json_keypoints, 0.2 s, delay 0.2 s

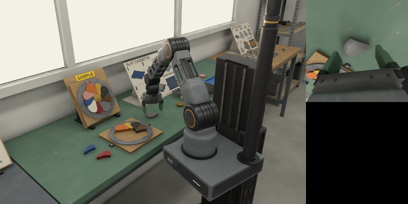R -2 -464 47, 0 0 -100, -97 25 0, 90. Base. Camera 753 708 755, -49 -76 -43, -84 55 -2
{"arm": {"points": [-2.0, -464.1, 166.9, 51.7, -477.7, 47.0, -54.9, -450.2, 46.7]}, "base": [0.0, 0.0, 0.000]}

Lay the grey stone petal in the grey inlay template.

{"arm": {"points": [-2.3, -463.1, 162.7, 51.5, -477.2, 43.0, -55.1, -449.6, 42.4]}, "base": [0.1, 0.0, 0.000]}
